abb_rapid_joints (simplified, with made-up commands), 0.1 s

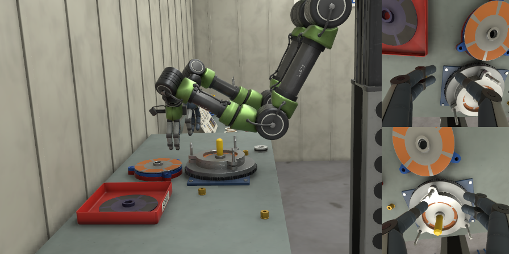R joints -13 19 103 40 -103 125, 544 -40 158, 0 2 -100, -9 -100 -2, 63, tips 0 -41 141, 12 41 144, -12 37 139. L joints 2 21 99 47 -111 109, 577 155 158, 4 -5 -100, 0 -100 5, 36, tips 0 28 145, 12 -26 146, -12 -26 147. Torso joints 673. Base. Camera 301 1611 519, 15 -97 -20, -99 -14 -6
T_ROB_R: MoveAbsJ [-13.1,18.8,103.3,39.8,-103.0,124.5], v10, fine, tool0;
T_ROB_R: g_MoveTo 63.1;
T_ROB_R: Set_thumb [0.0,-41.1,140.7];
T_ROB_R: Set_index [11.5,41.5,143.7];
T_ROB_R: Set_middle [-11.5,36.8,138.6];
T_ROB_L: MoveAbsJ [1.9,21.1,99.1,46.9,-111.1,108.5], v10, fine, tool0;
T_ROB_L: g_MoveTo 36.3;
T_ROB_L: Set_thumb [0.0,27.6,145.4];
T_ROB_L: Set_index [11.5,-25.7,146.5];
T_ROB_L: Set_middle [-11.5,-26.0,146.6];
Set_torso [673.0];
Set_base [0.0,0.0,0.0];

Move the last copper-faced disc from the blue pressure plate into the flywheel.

T_ROB_R: MoveAbsJ [-13.7,25.1,93.5,38.2,-98.6,124.5], v400, fine, tool0;
T_ROB_R: g_MoveTo 49.1;
T_ROB_R: Set_thumb [0.0,-35.1,132.7];
T_ROB_R: Set_index [11.5,31.4,130.7];
T_ROB_R: Set_middle [-11.5,32.8,132.6];
T_ROB_L: MoveAbsJ [2.9,30.9,82.5,45.2,-107.9,103.3], v800, fine, tool0;
T_ROB_L: g_MoveTo 36.2;
T_ROB_L: Set_thumb [0.0,27.8,145.8];
T_ROB_L: Set_index [11.5,-26.4,146.4];
T_ROB_L: Set_middle [-11.5,-26.5,146.6];
